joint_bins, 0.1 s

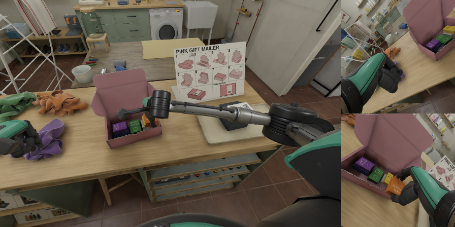R joints 51 40 -68 116 20 -81 70, 475 -76 131, 10 0 -99, 99 -1 10, 46, tips 15 16 124, 24 77 125, 6 77 125, -10 43 56, -22 42 51. L joints 46 90 -58 135 46 -47 52, 420 271 195, 14 -2 -99, -98 15 -14, 0, tips 21 -44 80, 17 -47 124, 6 -44 75, -10 -40 66, -23 -39 60. Torso joints 364. Base. Head -19 46. Camera 88 -26 572, 64 -23 -73, -32 -95 1

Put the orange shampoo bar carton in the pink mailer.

131 114 126 111 126 131 127 83 128 128 128 128 128 128 128 128 128 128 128 128 128 128 128 128 128 128 128 128 128 128 0 128 128 128 128 128 128 128 128 128 128 128 128 128 128 128 128 128 128 128 128 128
